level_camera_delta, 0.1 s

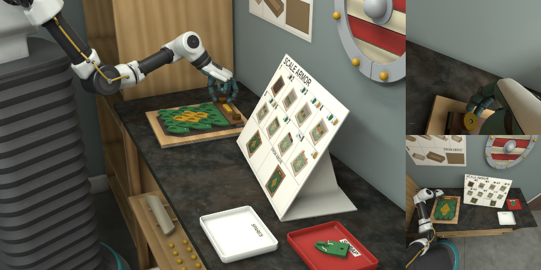R 35 700 1695, 0 100 0, 100 0 -6, 31, tips 14 24 124, 24 69 125, 6 70 125, -10 40 60, -22 40 55. Base. Camera 748, -2 44 90, 100 4 0

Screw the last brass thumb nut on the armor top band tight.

R501500500501451500501t500499500i500499500m500500500r500500503l501498503 B500500500
